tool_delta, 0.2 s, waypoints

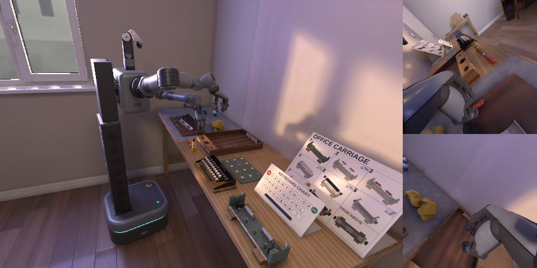R 137 394 1277, 1 100 -1, 91 0 42, 22, tips 16 27 123, 25 66 124, 6 66 124, -13 40 67. L 6 584 1402, 3 100 1, -39 0 92, 22, tips 17 -27 123, 25 -66 124, 6 -66 125, -13 -40 66. Base. Camera 630, 2 41 91, 100 -5 0

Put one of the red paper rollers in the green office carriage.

R500501501500500500501t500500501i500499500m500500500r500500499 L500499511500500500501t500500500i500500500m500500499r500501500 B500500499
